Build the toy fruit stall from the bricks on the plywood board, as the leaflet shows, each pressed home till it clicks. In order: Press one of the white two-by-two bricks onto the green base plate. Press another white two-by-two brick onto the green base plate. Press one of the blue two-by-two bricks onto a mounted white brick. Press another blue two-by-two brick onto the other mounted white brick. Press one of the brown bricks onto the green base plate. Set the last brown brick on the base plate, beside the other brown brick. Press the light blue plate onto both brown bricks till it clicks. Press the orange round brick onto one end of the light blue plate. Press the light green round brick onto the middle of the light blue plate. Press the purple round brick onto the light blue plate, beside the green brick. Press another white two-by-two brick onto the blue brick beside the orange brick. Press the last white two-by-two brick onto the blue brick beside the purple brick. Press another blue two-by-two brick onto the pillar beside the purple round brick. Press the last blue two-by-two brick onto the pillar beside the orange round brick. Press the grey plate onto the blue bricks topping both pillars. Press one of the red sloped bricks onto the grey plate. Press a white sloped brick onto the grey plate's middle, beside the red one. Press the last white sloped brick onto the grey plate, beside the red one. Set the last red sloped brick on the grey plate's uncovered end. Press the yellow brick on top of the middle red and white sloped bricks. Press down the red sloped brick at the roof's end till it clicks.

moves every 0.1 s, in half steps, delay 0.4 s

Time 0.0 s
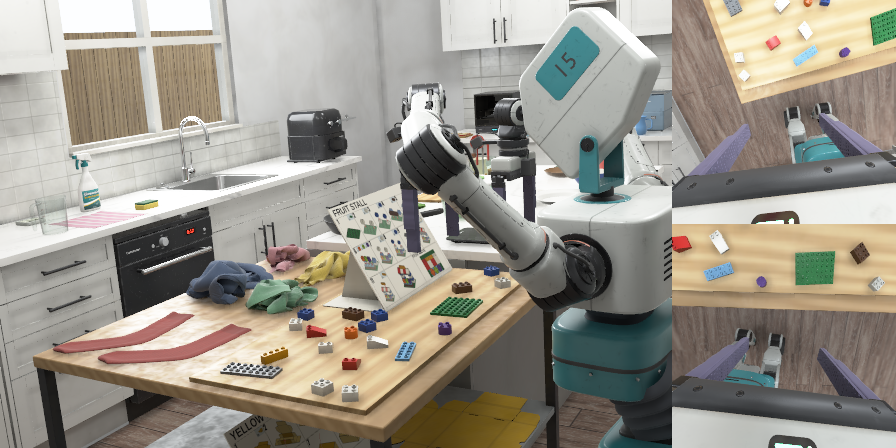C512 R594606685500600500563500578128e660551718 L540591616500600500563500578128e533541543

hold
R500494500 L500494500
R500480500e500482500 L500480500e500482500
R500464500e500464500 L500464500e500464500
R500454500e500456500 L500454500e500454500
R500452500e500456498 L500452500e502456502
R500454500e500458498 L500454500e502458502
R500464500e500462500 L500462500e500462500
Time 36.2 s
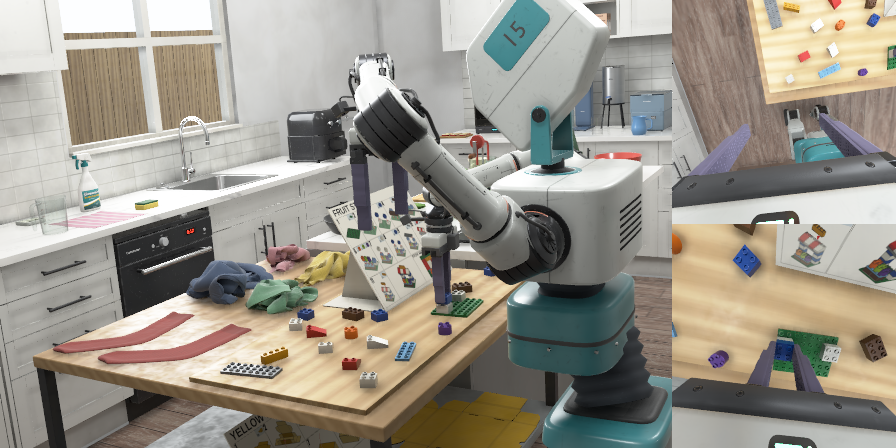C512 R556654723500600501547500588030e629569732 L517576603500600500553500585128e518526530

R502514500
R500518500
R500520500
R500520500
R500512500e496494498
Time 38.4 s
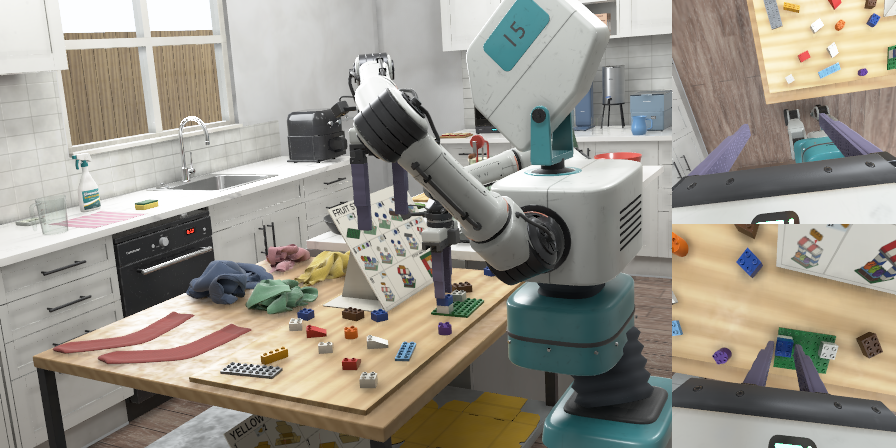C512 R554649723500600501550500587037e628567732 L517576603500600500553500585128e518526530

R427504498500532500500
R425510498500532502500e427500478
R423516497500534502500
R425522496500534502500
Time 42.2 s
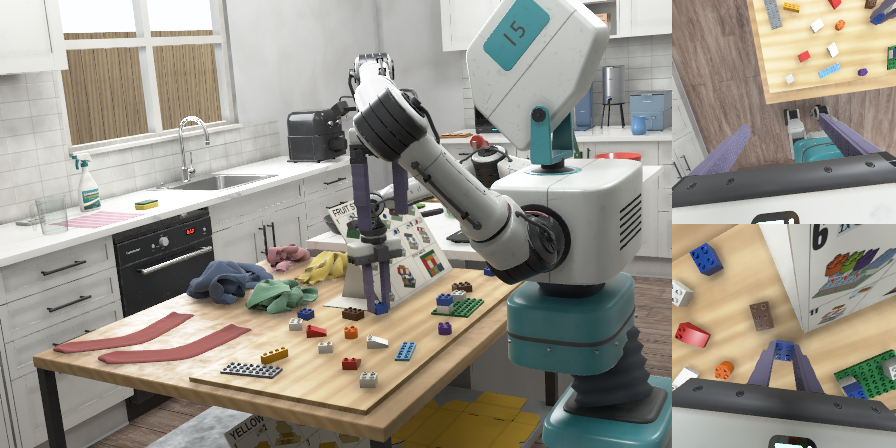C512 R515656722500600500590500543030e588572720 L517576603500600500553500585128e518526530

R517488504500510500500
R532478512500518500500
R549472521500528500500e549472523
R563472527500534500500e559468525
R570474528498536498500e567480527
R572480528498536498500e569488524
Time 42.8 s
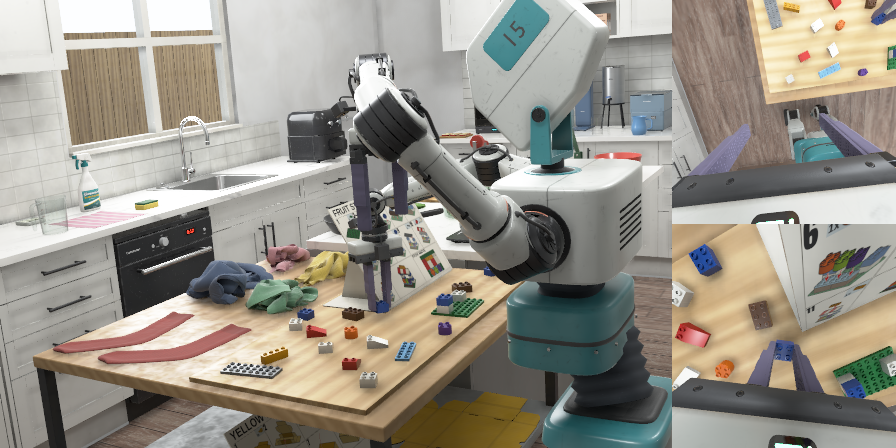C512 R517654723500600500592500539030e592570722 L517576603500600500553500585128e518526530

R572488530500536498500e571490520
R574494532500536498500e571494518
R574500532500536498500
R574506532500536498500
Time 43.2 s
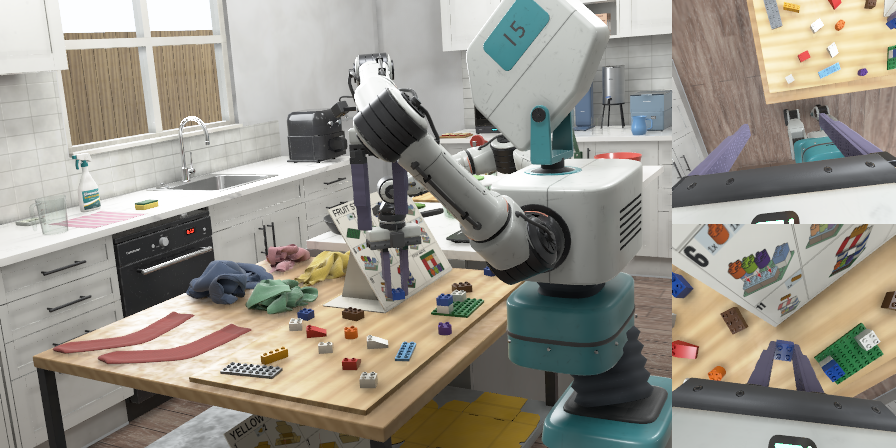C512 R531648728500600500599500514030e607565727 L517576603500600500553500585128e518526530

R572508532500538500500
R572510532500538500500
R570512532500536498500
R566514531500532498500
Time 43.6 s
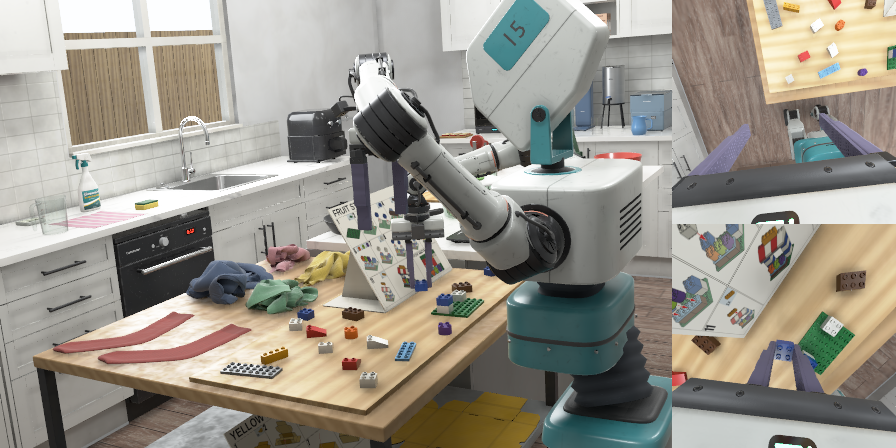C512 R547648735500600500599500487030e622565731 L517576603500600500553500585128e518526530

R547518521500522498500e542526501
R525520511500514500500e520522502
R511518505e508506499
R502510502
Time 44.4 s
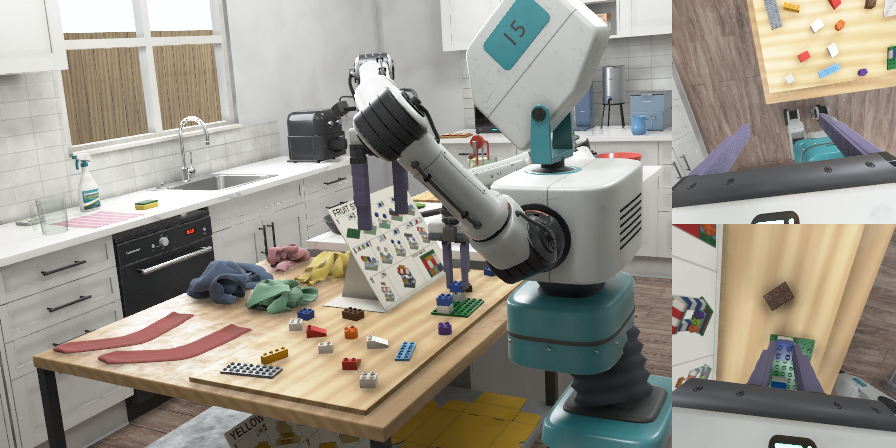C512 R568654745500600499588500452030e640571732 L517576603500600500553500585128e518526530

hold
R502502498
R506502495
R506504497
hold
R502506500
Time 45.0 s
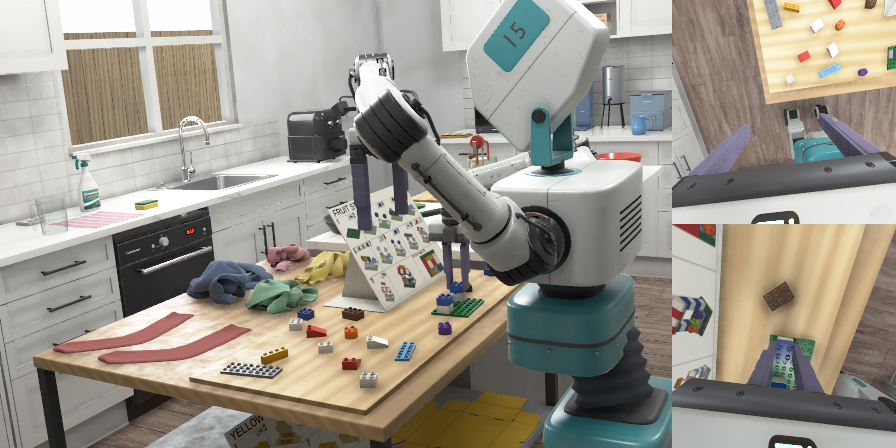C512 R568654745500600500588500452030e640571732 L517576603500600500553500585128e518526530

R502510500
R500514500
R500518500500500498500
R500522502
R500520502
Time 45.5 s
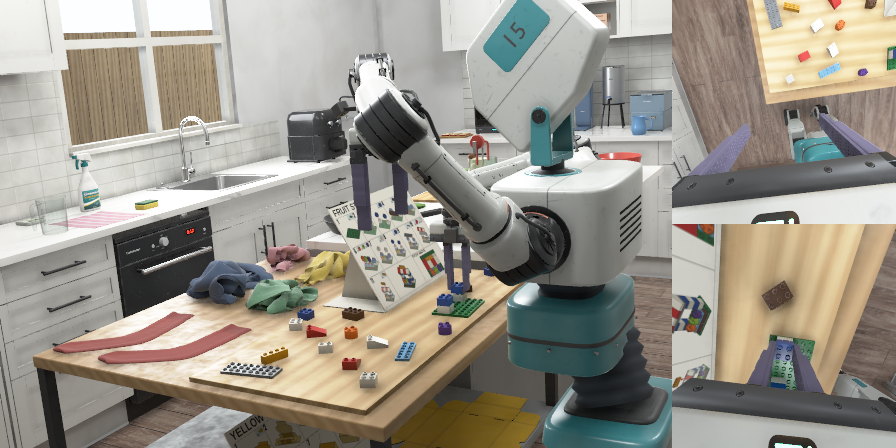C512 R568654744499600500588500452030e641571732 L517576602500600500553500585128e518526530

R500512502
R500502502
R500500502
hold
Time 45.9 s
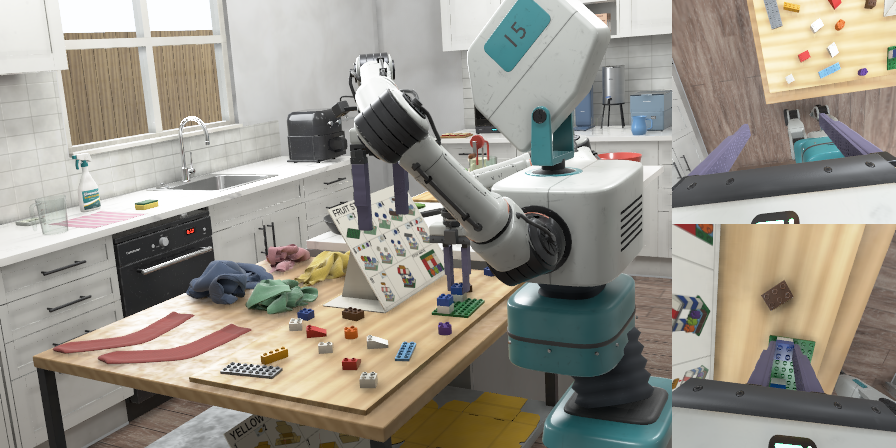C512 R568655744500600500588500452030e640571732 L517576602500600500553500585128e518526530

hold
hold
R500500500500500500510
R500500500500500500507
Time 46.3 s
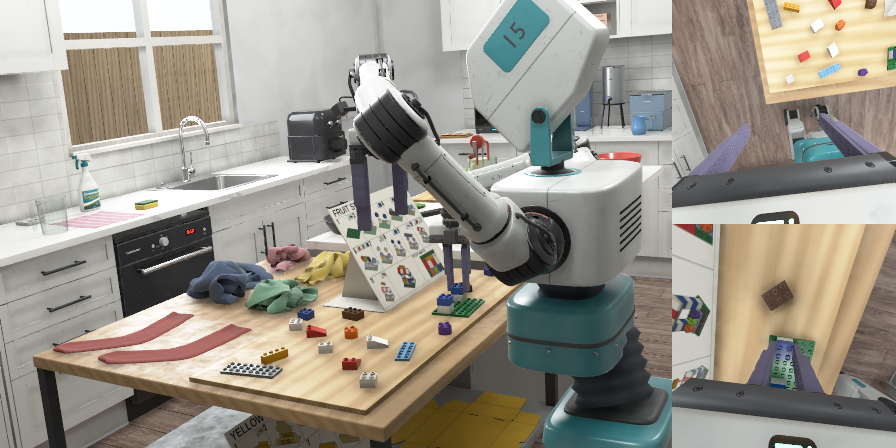C512 R568655744500600500588500452030e640571732 L517576603500600500553500585128e518526530

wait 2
R500496500
R498478500
R500460502500498500508
R504464516500488500500
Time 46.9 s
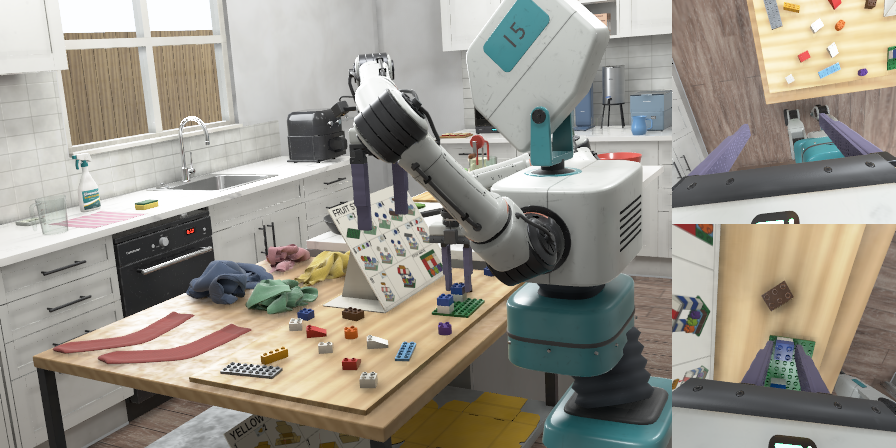C512 R568655744500600500588500452039e640571732 L517576603500600500553500585128e518526530

R509482529500474500516
R512494539500468500500
R513500543500466500507
R511504541500466500500
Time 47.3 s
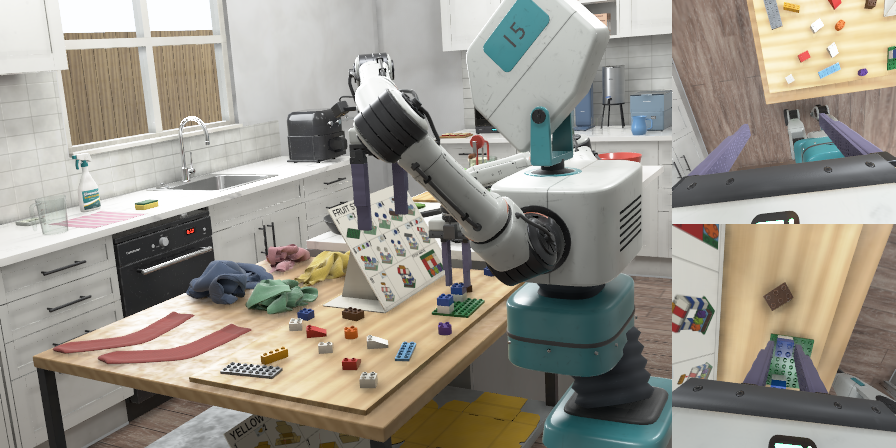C512 R568649745500600500589500454037e641570732 L517576603500600500553500585128e518526530

R509508539500466500503
R509512539502466500500
R507514542502466500500
R507518540500466500500
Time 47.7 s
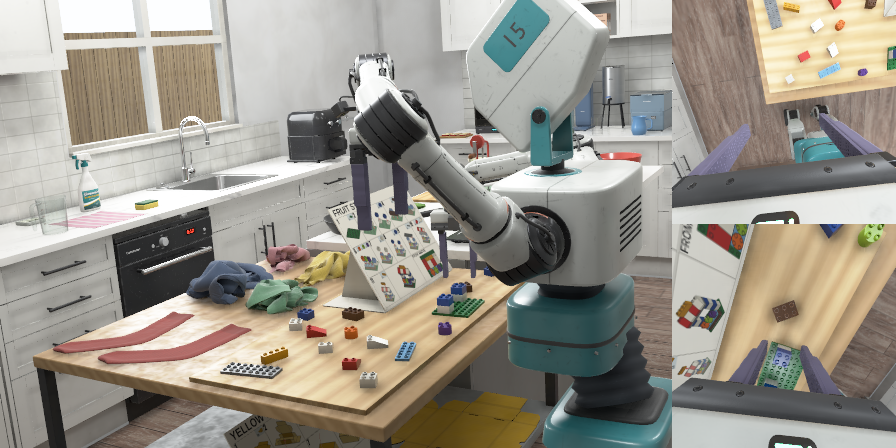C512 R571648754500600500597500476060e642571732 L517576603500600500553500585128e518526530

R506520538500468500500
R505522528502474500500
R502518516502482500500e492498501
R501512506
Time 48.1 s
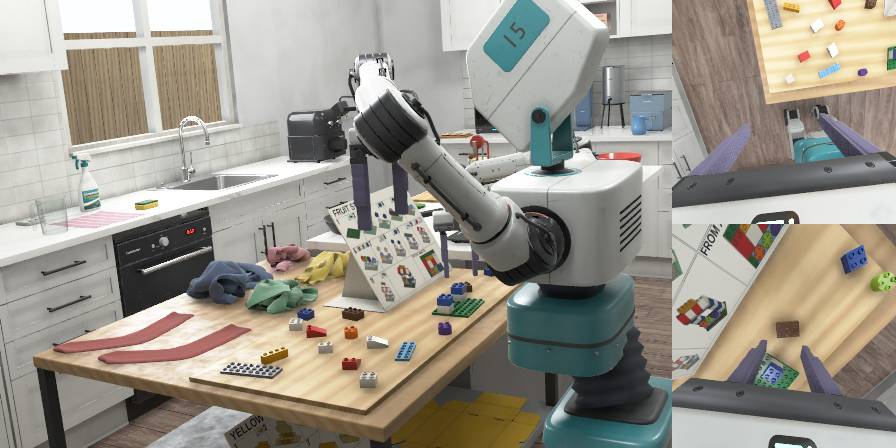C512 R572650762500600500600500502063e640572732 L517576603500600500553500585128e518526530

hold
hold
hold
hold
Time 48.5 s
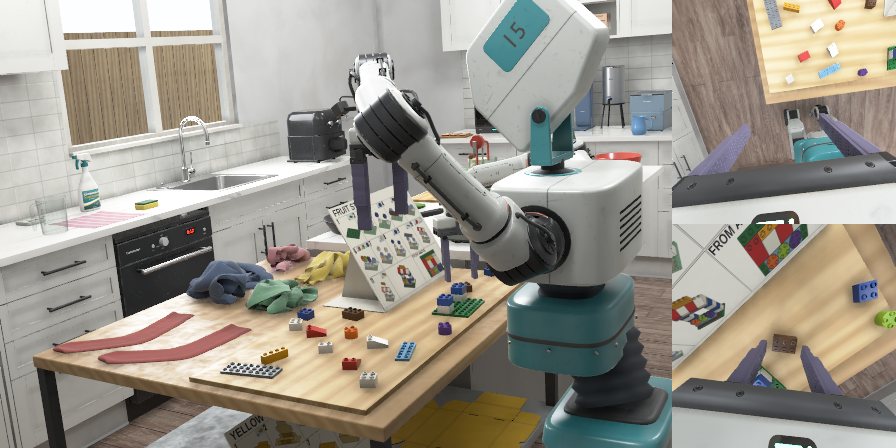C512 R573655767500600500598500519063e638573732 L517576603500600500553500585128e518526530

R502510502
R502520502
R502524500
R500522500
R500516500
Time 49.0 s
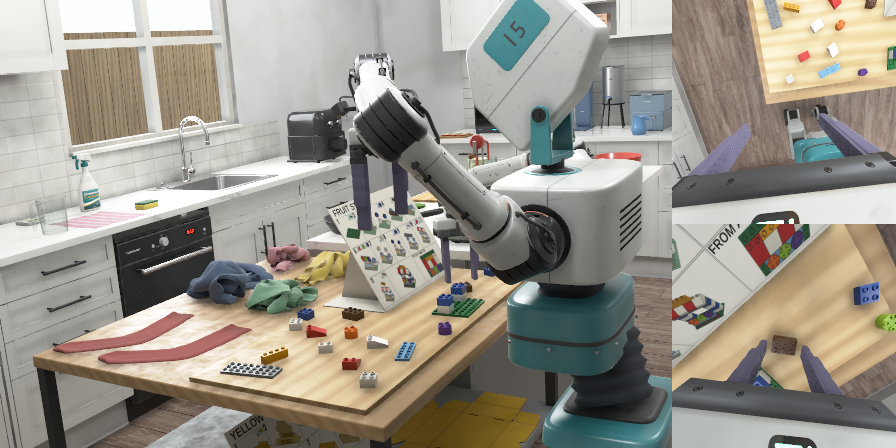C512 R573655767500600500598500519063e638573732 L517576603500600500553500585128e518526530

R500510500500500502500
hold
hold
hold
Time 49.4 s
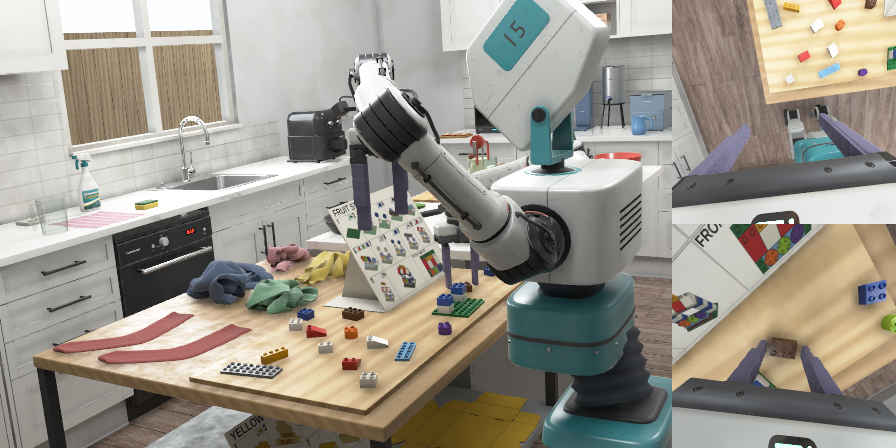C512 R574660767500600500598500519063e637574733 L517576603500600500553500585128e518526530

R500500500500500500472
hold
hold
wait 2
R500500500
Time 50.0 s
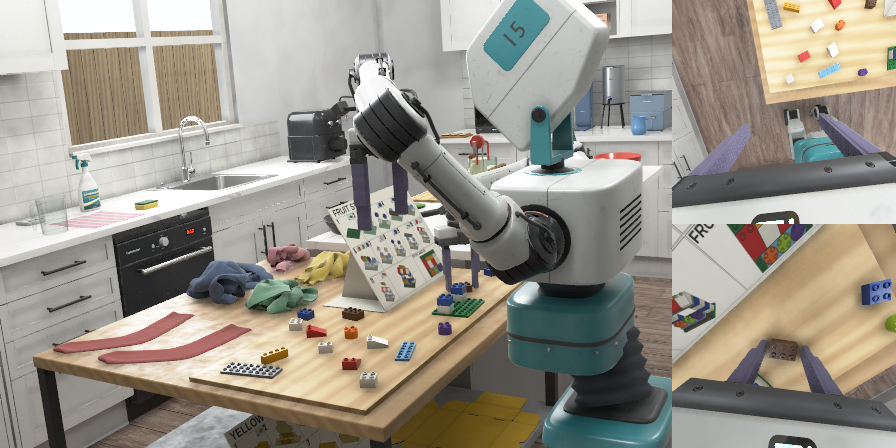C512 R574661767500600500598500519063e638575733 L517576603500600500553500585128e518526530

R500496500
R500486500
R500478500
R500476500
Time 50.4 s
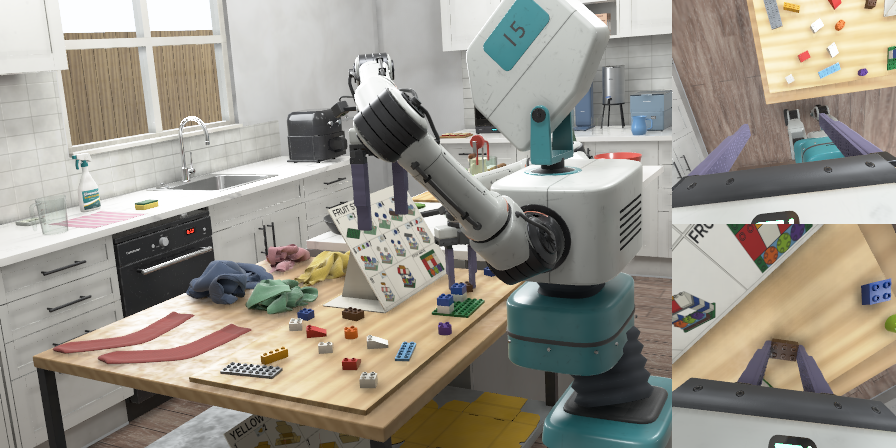C512 R574661767500600500598500519046e638575733 L517576603500600500553500585128e518526530

R498482500
R500490500
R500498500
hold
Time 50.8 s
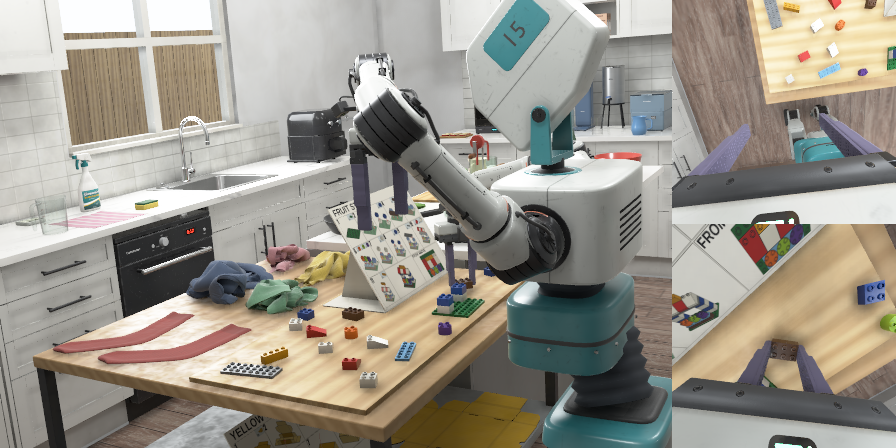C512 R574657767499600500598501519046e639574733 L517576603500600500553500585128e518526530

hold
hold
R504484485500490500500
R509470471500478498500
R513460454500470500500
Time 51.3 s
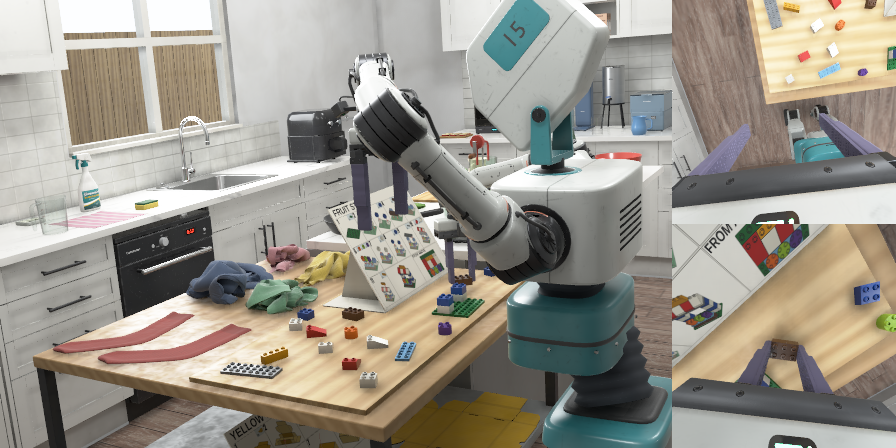C512 R574656767500600500598500519046e639573732 L517576603500600500553500585128e518526530

R513458440500466500500
R512462430498462498500
R508472425498460498500
R501490421498462498500
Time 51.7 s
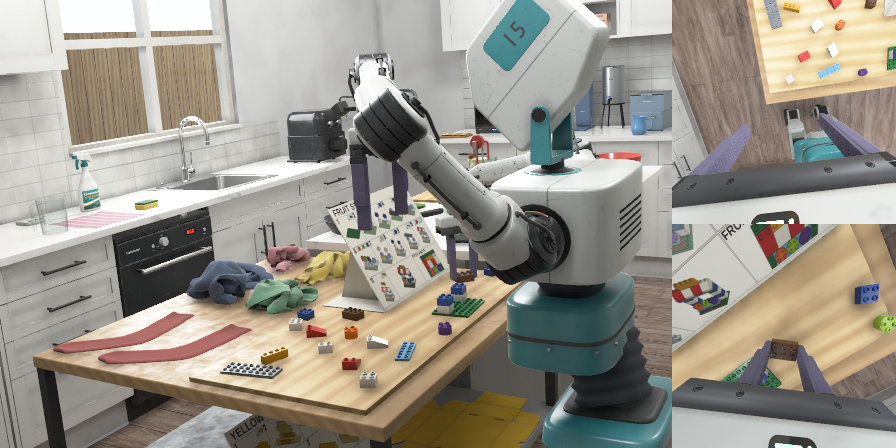C512 R575650762500600501595500532046e644573732 L517576603500600500553500585128e518526530

R493504420498462498500
R487516423498462500500e494496501
R482526428498462500500e484490502
R476534432498462500500
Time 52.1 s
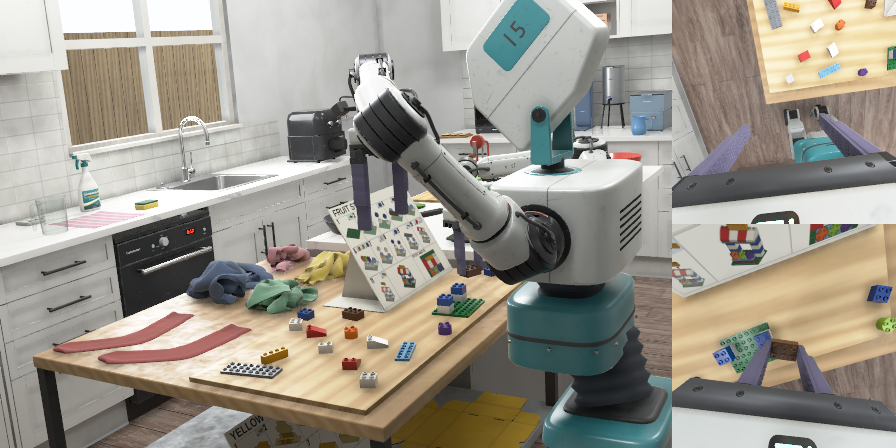C512 R577644746500600501581500558046e651573730 L517576603500600500553500585128e518526530

R475540438498464500500
R481538454498470500500
R487532471500480500500
R492518487500490502500
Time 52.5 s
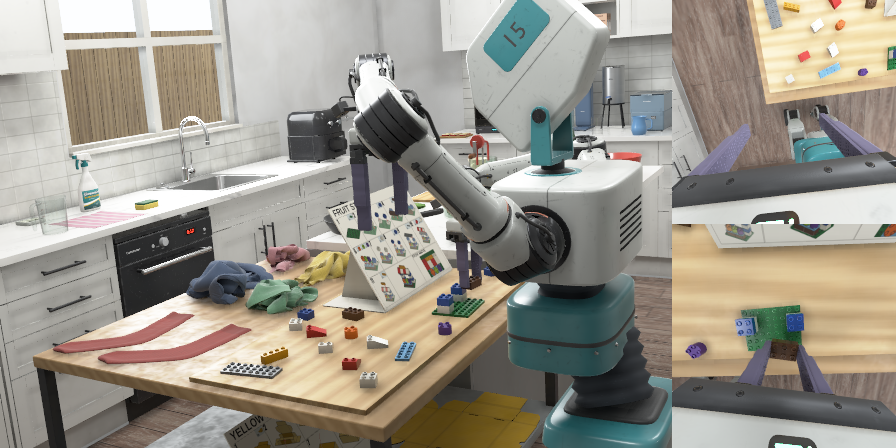C512 R573650730500600500561500579046e647572731 L517576603500600500553500585128e518527530

hold
hold
hold
hold
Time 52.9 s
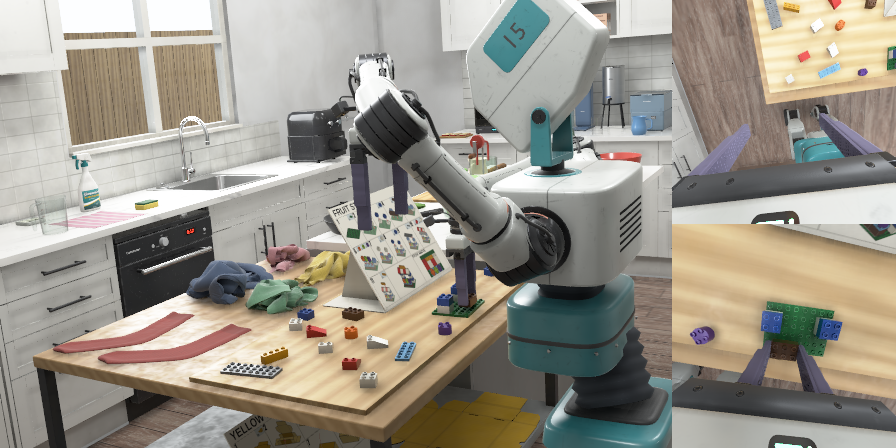C512 R570656723500600500548500588046e642572732 L517576603500600500553500585128e518526530

hold
R500502500
R500506500500502498500
R500512500
R500514500
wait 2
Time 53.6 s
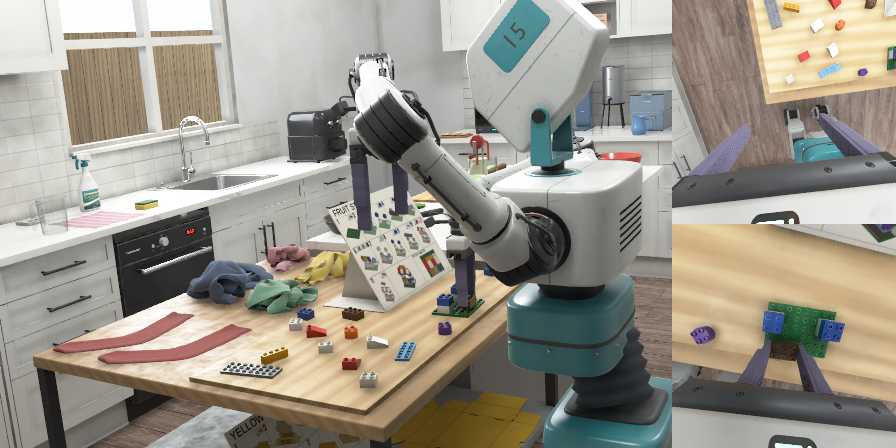C512 R570657723500600500548500588046e642572732 L517576603500600500553500585128e518526530

hold
hold
hold
R500502500
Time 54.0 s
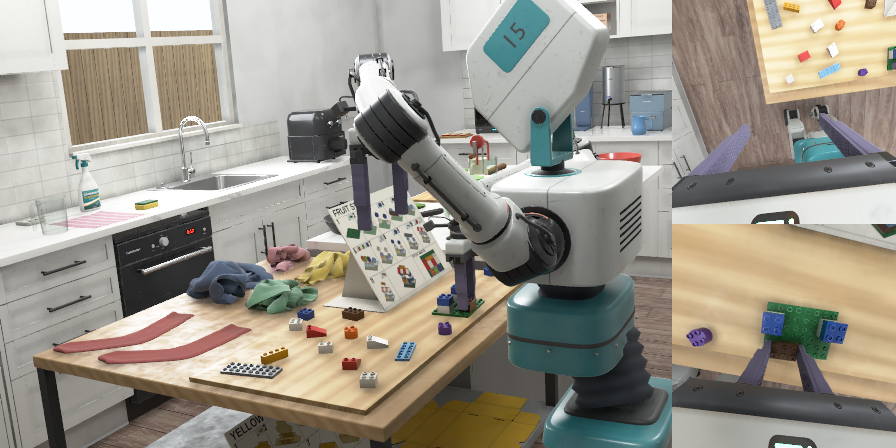C512 R570658723500600500548500588046e642573732 L517576603500600500553500585128e518526530

R500504500
R500508500
R500512500
R500518500
R500524500
R500528500
R500530500
hold
R500528500
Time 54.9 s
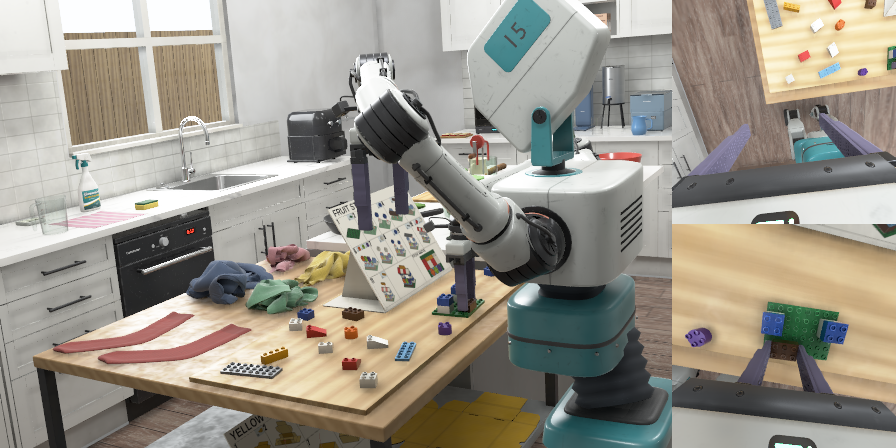C512 R570659723500600500548499588046e641573732 L517576602500600500553500585128e518526530

R500516500
R500504500
R500502500
R500500500
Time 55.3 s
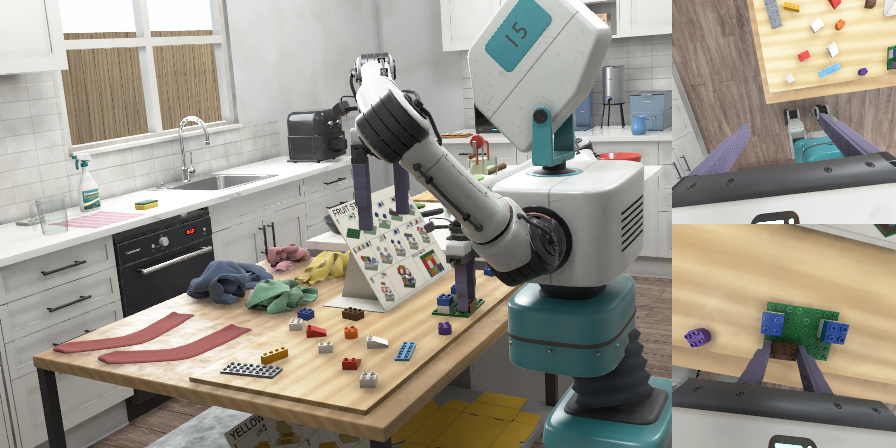C512 R570659723500600500548500588046e642573732 L517576602500600500553500585128e518526530

hold
hold
R500502500500500500510
R500502500500500500507
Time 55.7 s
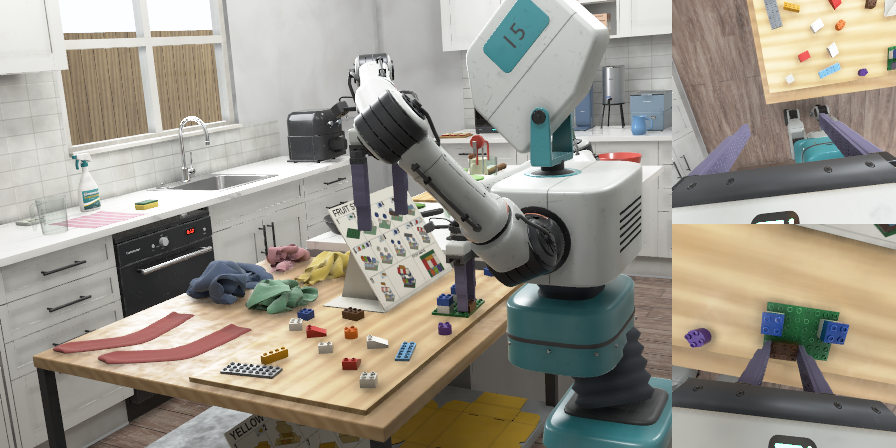C512 R570659723500600500548500588046e642573732 L517576603500600500553500585128e518527530

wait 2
R500496500
R500478500
R498458498
R487454491
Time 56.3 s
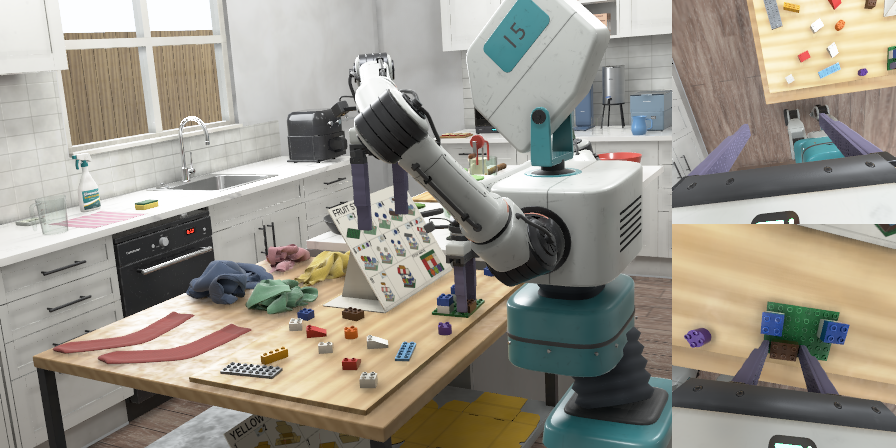C512 R570659723500600500548500588053e642573732 L517576603500600500553500585128e518526530

R472460485
R447462476500502502500e450472502
R422464473500504504497e425464498
R407476480502508504500
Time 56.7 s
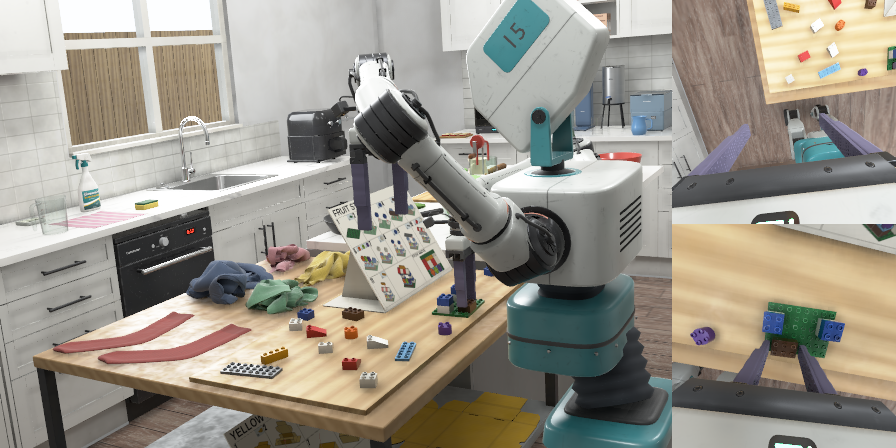C512 R569653722500600500548500588053e642571732 L517576603500600500553500585128e518526530

R398490489505512506500
R395500496505512507500
R395508498505512509500
R396510502505512509500
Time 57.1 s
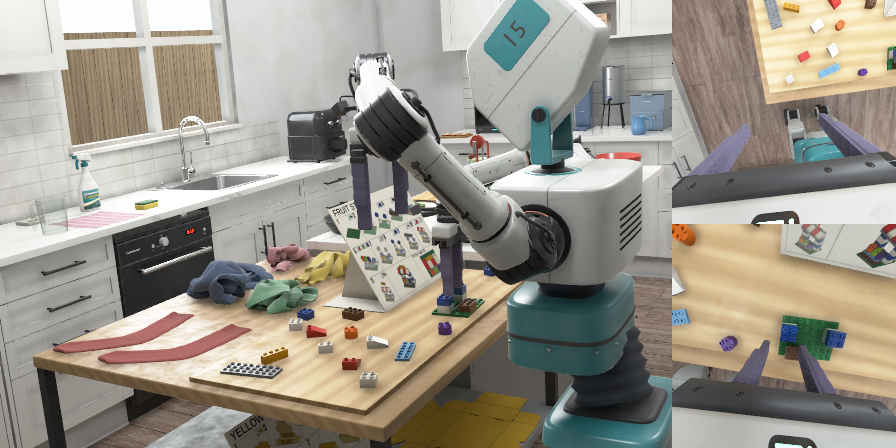C512 R556645717499600501550500586053e627565731 L517576603500600500553500585128e518526530

R396512510505512509500
R398514520505512509500e420508469
R401516529505512507497
R406520539507512507500
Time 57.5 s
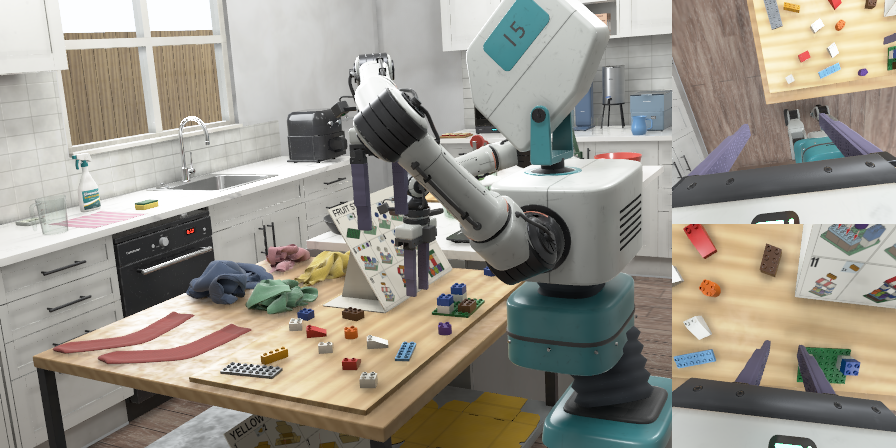C512 R533646716495600504558499581050e607565727 L517576603500600500553500585128e518526530

R416526544507510507500
R440526539507508507500
R465524530505506506500
R484514518
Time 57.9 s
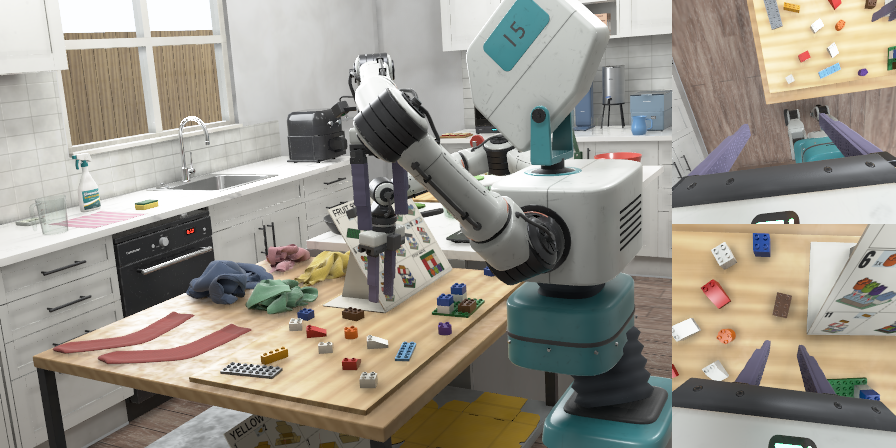C512 R511649721491599508565500576050e589568720 L517576603500600500553500585128e518526530

hold
hold
hold
hold
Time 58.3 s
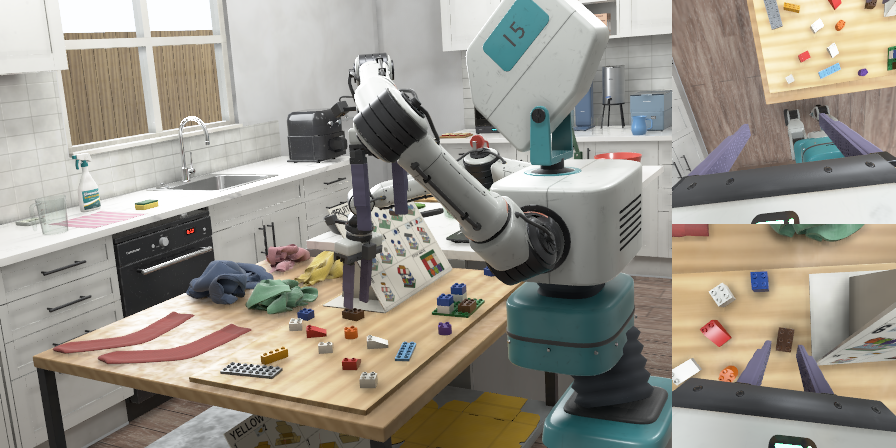C512 R500654727488599511569500572047e582574715 L517576603500600500553500585128e518526530

R498512502
R496522504500500502500
R498528502
R500524502
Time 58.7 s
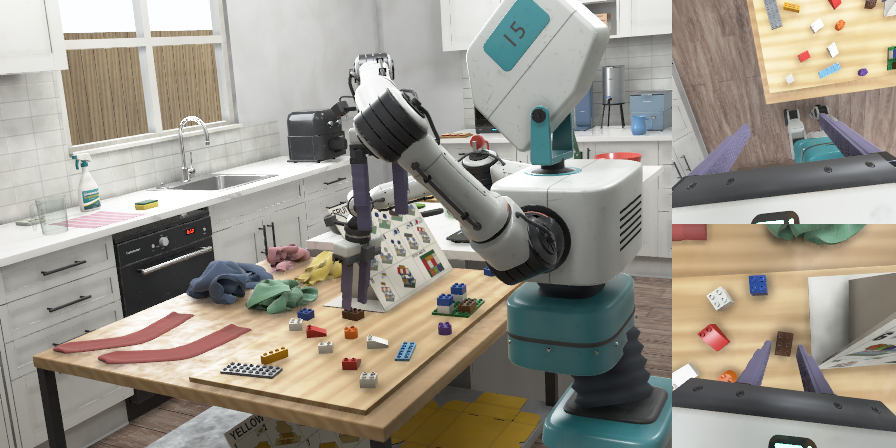C512 R500654728488599512569500572047e582573715 L517576603500600500553500585128e518526530

R500516500
R500510498
hold
R500502500
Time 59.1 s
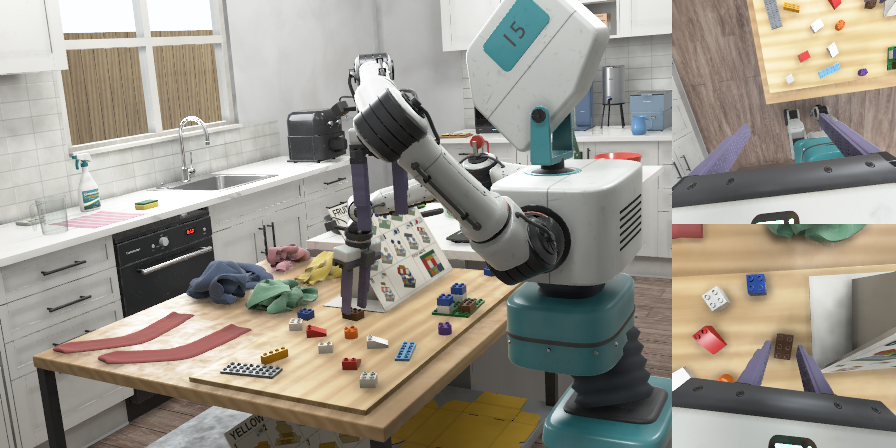C512 R499659728487598512569500572047e581576715 L517576603500600500553500585128e518526530

hold
R500500500500500500472
hold
hold
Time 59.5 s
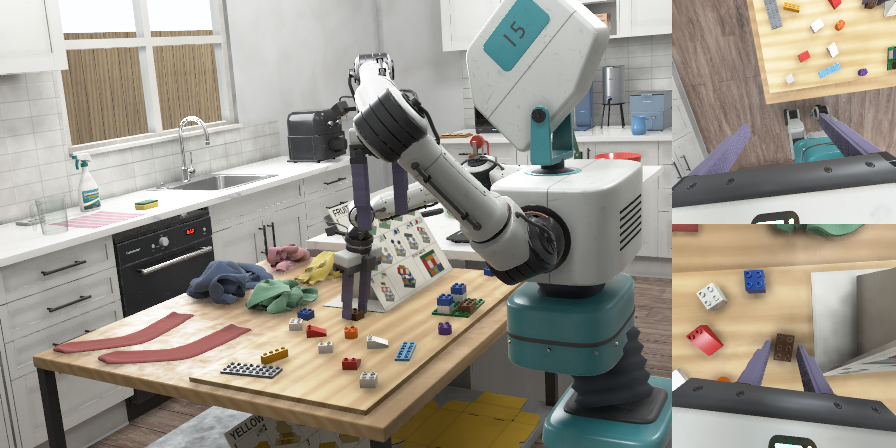C512 R499661728487598512569500572047e581577715 L517576603500600500553500585128e518526530

hold
hold
hold
R500494500
R500486500
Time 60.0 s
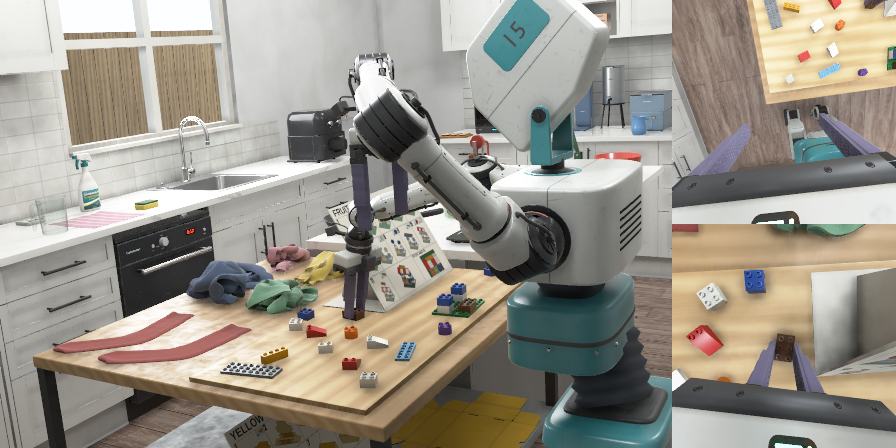C512 R499661728487598512569500572030e581577715 L517576603500600500553500585128e518526530

R500480500
R500478500
R500482500
R500490500
hold
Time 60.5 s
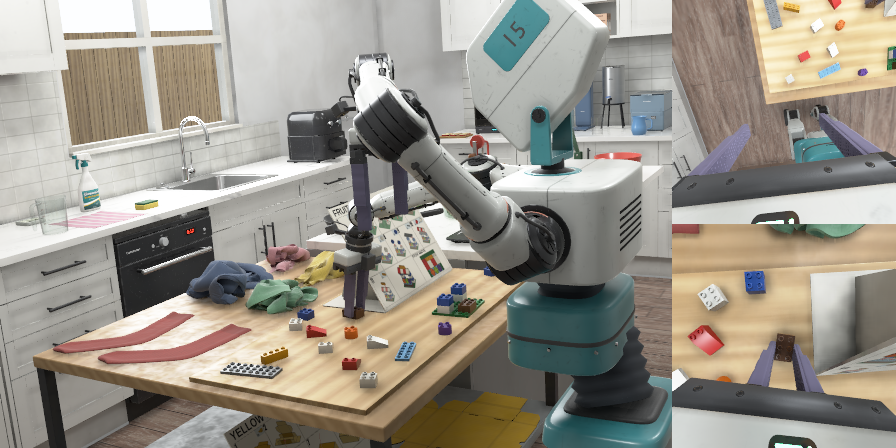C512 R499659728487598512569500572030e582576715 L517576603500600500553500585128e518526530

hold
R513490490500508500500
R528478481500518500500
R545470475500526500500
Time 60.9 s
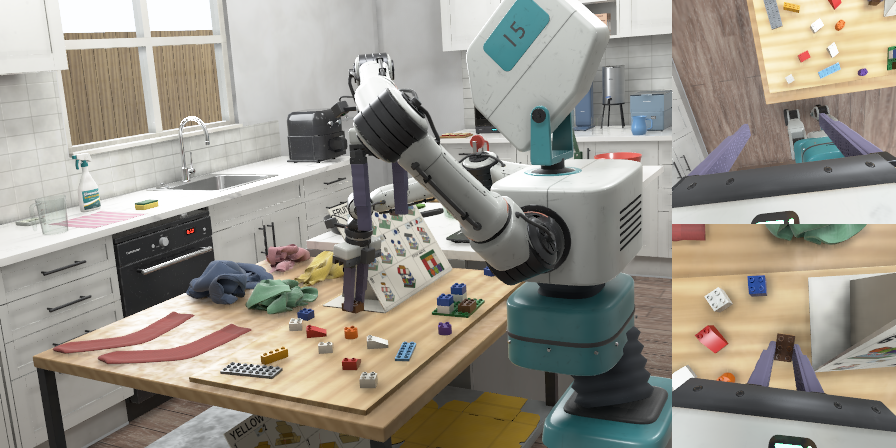C512 R499656728487598512569500572030e582574715 L517576603500600500553500585128e518526530

R559470471500532498500e540456520
R570472476500536498500
R577476483498538498500
R579482491498536498500
